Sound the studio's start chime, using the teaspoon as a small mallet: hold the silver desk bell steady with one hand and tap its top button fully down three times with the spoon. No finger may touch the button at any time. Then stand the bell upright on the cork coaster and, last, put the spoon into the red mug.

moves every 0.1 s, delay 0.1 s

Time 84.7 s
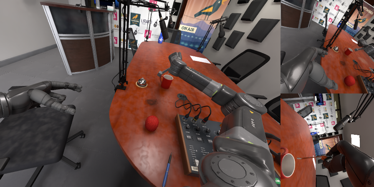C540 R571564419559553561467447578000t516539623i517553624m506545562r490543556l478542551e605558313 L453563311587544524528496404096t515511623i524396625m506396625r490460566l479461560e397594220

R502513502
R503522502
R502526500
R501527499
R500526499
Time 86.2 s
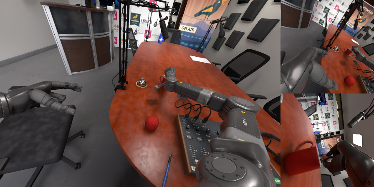C540 R572590420559553561467447578000t516539623i517553624m506545562r490543556l478542551e604563313 L453563311587544524528496404096t515511623i524396625m506396625r490460566l479461560e397594220

hold
Rt502507498i501493498
R500499498t500502499i500498499
Rt500499500i500501500
Rt500499500i500502500
Rt500499500i500502500
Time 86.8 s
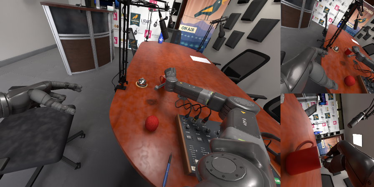C540 R572591420559553561467447578000t516537623i517554624m506545562r490543556l478542551e605563313 L453563311587544524528496404096t515511623i524396625m506396625r490460566l479461560e397594220

Rt500498500i499503500
Rt500494500i499506500m500500502r500499501l500499501
Rt500487501i499513501r500500503
Rt500483501i499518501m500499507r500499505l501498505
Ri499515501m500499504r500497505l501499504
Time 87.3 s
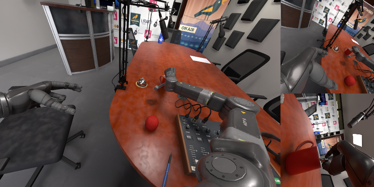C540 R572591420559553561467447578015t515526624i516567625m507544565r490543559l478540553e605563313 L453563311587544524528496404096t515511623i524396625m506396625r490460566l479461560e397594220

Rt500491500m500499508r500498506
Rl501499503
Rm500500505r500501503
Ri500501500r500500502l501499503
Rl500500502
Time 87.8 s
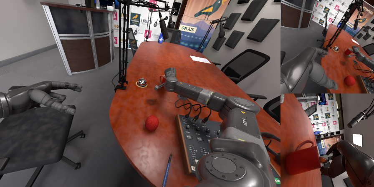C540 R572591420559553561467447578028t515517624i515576625m507544574r490540566l479538559e605563313 L453563311587544524528496404096t515511623i524396625m506396625r490460566l479461560e397594220

R500497498
R500497497
R501497496
R501498496
R502498495
R502497494
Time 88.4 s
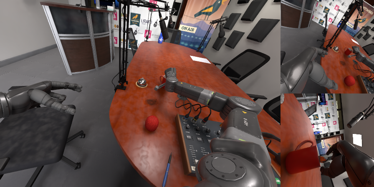C540 R573590419559553561467447578028t515517624i515576625m507544574r490540566l479539559e605562313 L453563311587544524528496404096t515511623i524396625m506396625r490460566l479461560e397594220

R502497494
R501497494
R501497495
R501497495
R496496493
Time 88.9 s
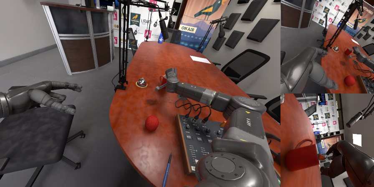C540 R573590417559553561467447578028t515517624i515576625m507544574r490540566l479539559e607560311 L453563311587544524528496404096t515511623i524396625m506396625r490460566l479461560e397594220

R488495490
R479493486
R474490484
R469485482
R467481481
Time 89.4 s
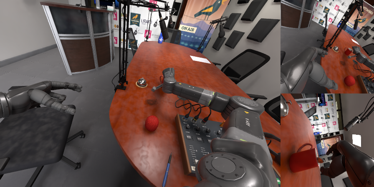C540 R564586411559553561467446578028t515517624i515576625m507544574r490540566l479539559e605562313 L453563311587544524528496404096t515511623i524396625m506396625r490460566l479461560e397594220

R466479482
R469478484
R474479487e488504510
R479482489e489503509
R485485492
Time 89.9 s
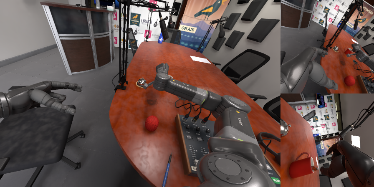C540 R550577404559553561467446578028t515517624i515576625m507544574r490540566l479539559e600565317 L453563311587544524528496404096t515511623i524396625m506396625r490460566l479461560e397594220

R490490494
R494493496
hold
hold
R500498499
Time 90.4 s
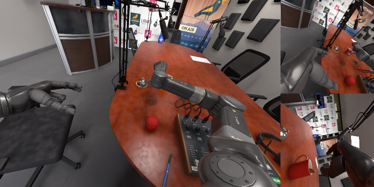C540 R547575403559553561467447578028t515517624i515576625m507544574r490540566l479539559e598566319 L453563311587544524528496404096t515511623i524396625m506396625r490460566l479461560e397594220

hold
hold
hold
hold
hold
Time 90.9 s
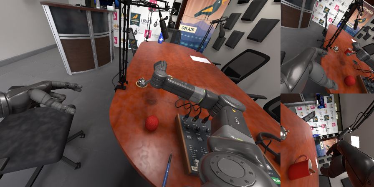C540 R547575403559553561467447578028t515517624i515576625m507544574r490540566l479539559e598566319 L453563311587544524528496404096t515511623i524396625m506396625r490460566l479461560e397594220

hold
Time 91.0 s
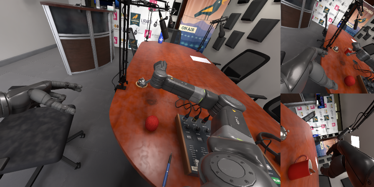C540 R547575403559553561467447578028t515517624i515576625m507544574r490540566l479539559e598566319 L453563311587544524528496404096t515511623i524396625m506396625r490460566l479461560e397594220

hold
hold
hold
hold
hold
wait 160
done
